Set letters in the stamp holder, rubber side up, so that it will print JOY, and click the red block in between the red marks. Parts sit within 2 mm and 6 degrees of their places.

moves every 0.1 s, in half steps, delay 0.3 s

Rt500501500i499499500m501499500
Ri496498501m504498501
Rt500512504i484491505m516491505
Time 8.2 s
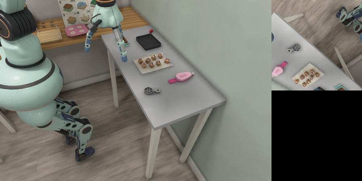C547 R477589388500600500437500578142t500418647i571541647m429541647e404496423

Rt500512504i484491505m516491505
Rt500511503i484491504m516491504
Rt500506501i484491502m516491502
Rt500505500i484491501m516491501
Rt500505500i484491500m516491500
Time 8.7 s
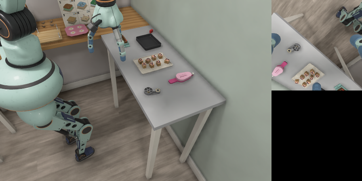C547 R477589388500600500437500578115t500430650i555532652m445532652e404496423

Rt500506500i484491499m516491499
Rt500507500i484491498m516491498
Rt500508499i485491497m515491497
Rt500509498i485491496m515491496
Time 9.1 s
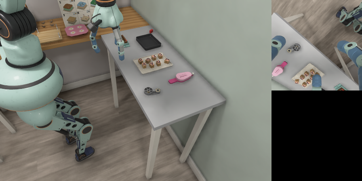C547 R477589388500600500437500578082t500437651i536521652m464521652e404496423

Rt500509498i487492496m513492496
Rt500510497i489494497m511494497
Rt500509497 B503498501
Rt500506498 B511492505
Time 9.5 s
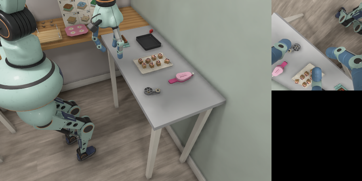C547 R477589388500600500437500578047t500448649i518510648m482510648e404496423

B520484510
B529477515
B536472518
B540470519
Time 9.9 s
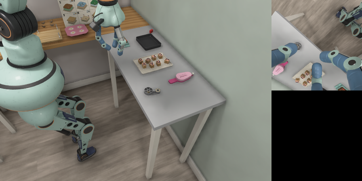C547 R482588389500600500436500577031t500457646i512507647m488507647e409496423

B540470520
B536473518
B530477515
B522483511
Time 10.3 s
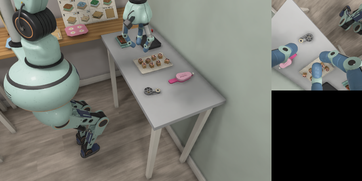C547 R506589396500600500431500573031t500457646i512507647m488507647e431496426

B512491507
hold
hold
hold
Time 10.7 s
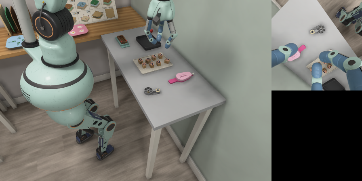C547 R521589401499600500429499570031t500457646i512507647m488507647e444496428

hold
hold
hold
hold
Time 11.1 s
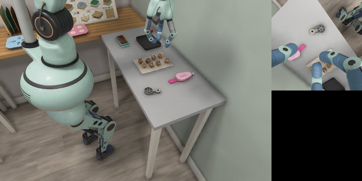C547 R520589401500600500429500570031t500457646i512507647m488507647e443496428

R497514516500502500500
R493530536500506500500
R490546551500510500500
R489556563500514500500
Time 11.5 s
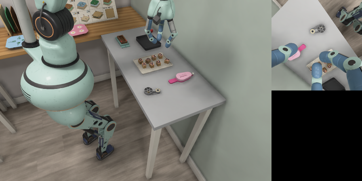C547 R520590402500600500429500571031t500457646i512507647m488507647e443496428

R486564573500520500500
R483568579502524500500
R483570581502524498500
R485570579500526498500
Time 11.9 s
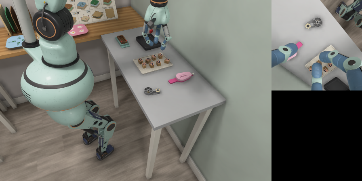C547 R517602416499600499437500578031t500457646i512507647m488507647e444497431

R485568579500526500500
R485568579502526500500
R485568579502524498500
R483568577502522500500
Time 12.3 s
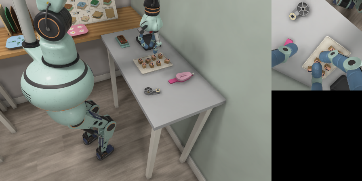C547 R513617433499600499454501589031t500457646i512507647m488507647e448498435

R486562571502518500500
R489554561502514498500
R492540547502510498500
R493528532502506500500
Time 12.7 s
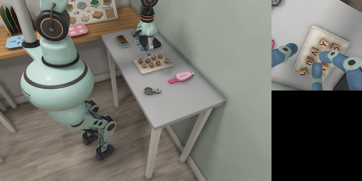C547 R510632450500600499469501595031t500457646i512507647m488507647e456503441

R497514516
R500504504
R500500500
hold
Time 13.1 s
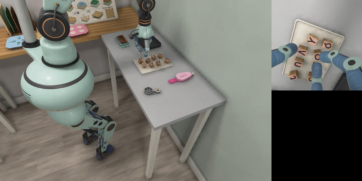C547 R508639458500600500474500597031t500457646i512507647m488507647e460506445

R500502500
R502518500
R502538498
R504552498
R504556498500502500500
